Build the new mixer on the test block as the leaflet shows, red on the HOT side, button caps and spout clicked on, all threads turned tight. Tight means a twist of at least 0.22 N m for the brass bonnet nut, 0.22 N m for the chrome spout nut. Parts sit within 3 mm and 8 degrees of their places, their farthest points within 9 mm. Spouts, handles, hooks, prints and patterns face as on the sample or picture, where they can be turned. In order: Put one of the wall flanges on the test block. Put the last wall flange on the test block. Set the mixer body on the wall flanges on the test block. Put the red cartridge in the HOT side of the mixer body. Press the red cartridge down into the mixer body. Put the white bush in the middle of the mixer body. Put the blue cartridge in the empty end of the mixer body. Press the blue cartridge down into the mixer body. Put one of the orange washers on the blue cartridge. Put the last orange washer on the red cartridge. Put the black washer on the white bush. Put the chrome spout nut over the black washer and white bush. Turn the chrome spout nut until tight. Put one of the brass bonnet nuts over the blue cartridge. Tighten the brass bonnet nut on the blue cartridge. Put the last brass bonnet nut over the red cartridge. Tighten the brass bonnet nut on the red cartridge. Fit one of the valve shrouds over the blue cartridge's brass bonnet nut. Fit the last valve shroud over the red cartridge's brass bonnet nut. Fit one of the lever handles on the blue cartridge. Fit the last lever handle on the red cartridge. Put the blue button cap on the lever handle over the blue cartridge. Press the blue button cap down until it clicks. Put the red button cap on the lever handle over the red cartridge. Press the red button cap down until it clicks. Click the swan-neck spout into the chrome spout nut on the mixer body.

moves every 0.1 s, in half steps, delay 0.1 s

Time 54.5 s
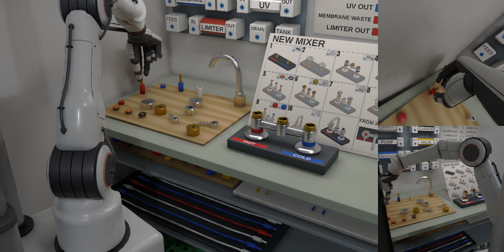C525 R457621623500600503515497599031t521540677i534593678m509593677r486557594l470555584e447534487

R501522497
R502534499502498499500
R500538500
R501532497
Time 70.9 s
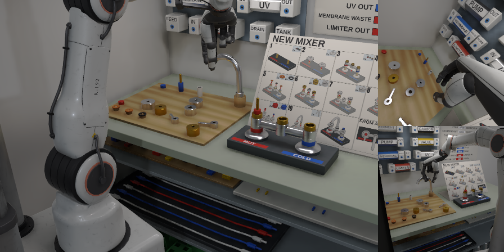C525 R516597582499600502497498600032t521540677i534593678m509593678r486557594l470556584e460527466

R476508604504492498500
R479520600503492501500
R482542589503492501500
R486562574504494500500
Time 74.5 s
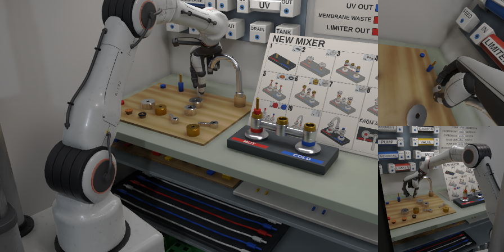C525 R509631612499600503488496599032t521540677i534593678m509593678r486557594l470556584e470541491

hold
Rt500507500i500495500m500495500
Rt500506500i500495500m500495500
Rt500505500i500495500m500495500
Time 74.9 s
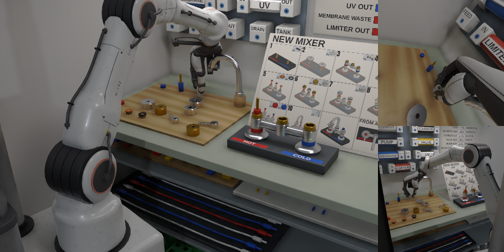C525 R509631612499600503488496599018t521548677i534587678m509587678r486557594l470556584e470541491

Rt500506500i500495500m500495500
Rt500501500i500499500m500495500
Rt500502499i500498500m500499500
Rt501508497i499496498m500497498r500500499l500500499
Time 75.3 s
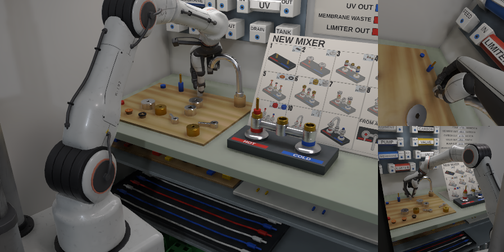C525 R509631612499600503488496599013t521550678i534585679m509583679r486557594l470556584e470541491

Rt502514496i499494498m499496498r500500496l500500496
Rl501500496
Rm499496498r500500496l501501496
Ri498493498m500496498r500500496l501501496
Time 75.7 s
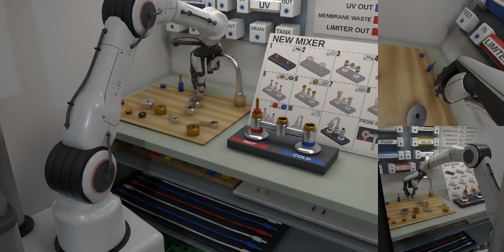C525 R509631612499600503488496599009t521553677i534585678m508582678r486557590l470556580e470541491

Rr500500496
Ri498492498r500501496l500501497
Rr500501496l500501497
Rr500501496l500501497
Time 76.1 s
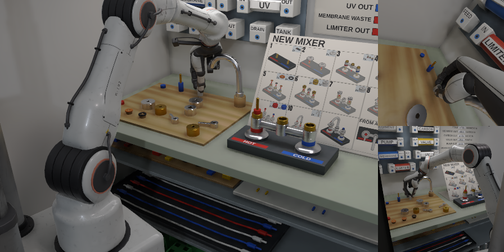C525 R509631612499600503488496599009t521553677i534584679m509582677r486558585l470558576e470541491

R501490497r499501496l500501497
R501480497l500501497
R500458496
R501434493r500502498l500501499
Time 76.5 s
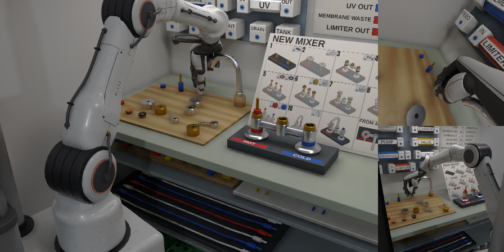C525 R510627612499600504488496599009t521553677i534584679m509582677r486559581l469559573e469540490

R504412485
R506402477t502512496i498491497m500496498r500502499
R512400461t502513496m500495498
R516408443t502514496i498490497
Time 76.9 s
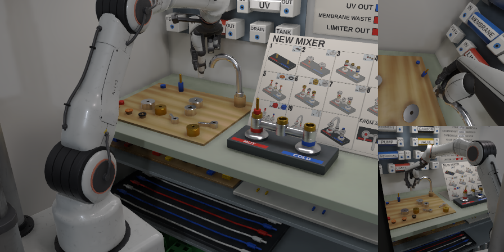C525 R511607607500600504488496599009t521553677i534584679m509582677r486561580l469560572e467536484

R521424425499500503500
R527446411
R530468400499500503500
R532484394
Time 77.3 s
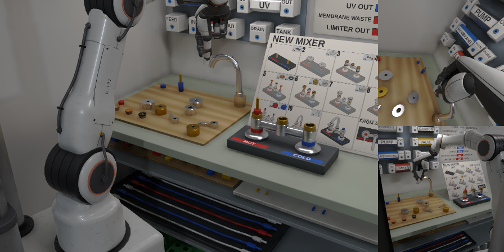C525 R517595589499600505488495599008t520553677i534584679m509582677r486561580l469560572e464530471

R534492394
R535498395
R538500396
R540502397497500504500
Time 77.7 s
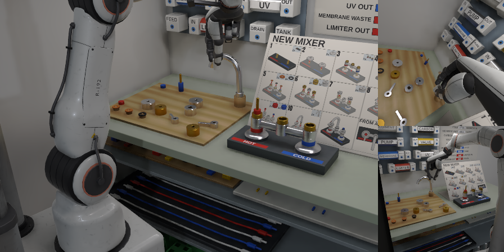C525 R524593567498600506489494599008t520553677i534584679m509582677r486561580l469560572e460526460

R546502399
R551502401
R552500403
R555502403
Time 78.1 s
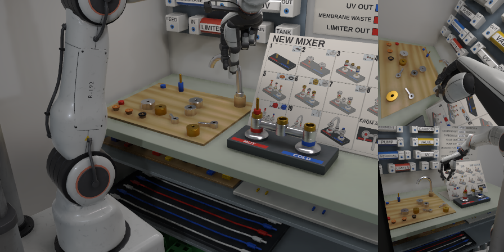C525 R535594546497600506489494599008t520553677i534584679m509582677r486561580l469560572e459525454

R558502406498500501500
R563502406
R564502408
R564506412497498504500
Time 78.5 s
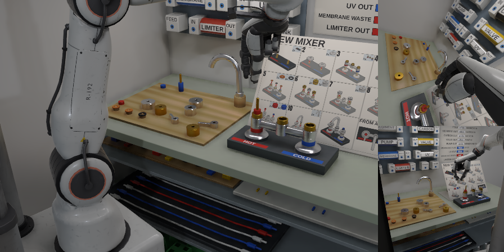C525 R547594526497600506489493599008t520553677i534584679m509582677r486561580l469560572e463525451

R561512416
R555518423498500501500
R543522438
R531526455
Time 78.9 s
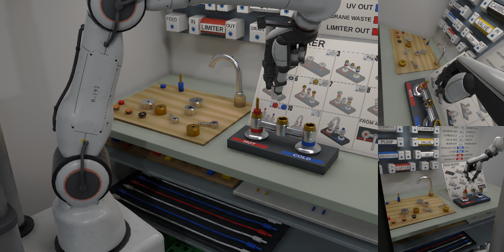C525 R559597510495600507489493599008t520553677i534584679m509582677r486561580l469560572e471527450

R520528472
R509520487
R502512495
R499506498
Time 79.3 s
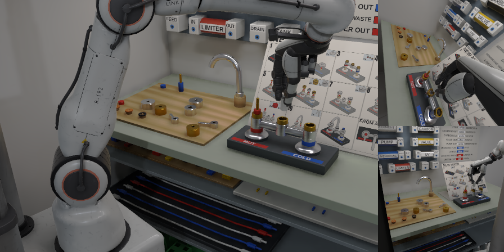C525 R562601506495600506489493599008t520553677i534584679m509582677r486561580l469560572e474528450

hold
Rt503514495i498490496
hold
hold
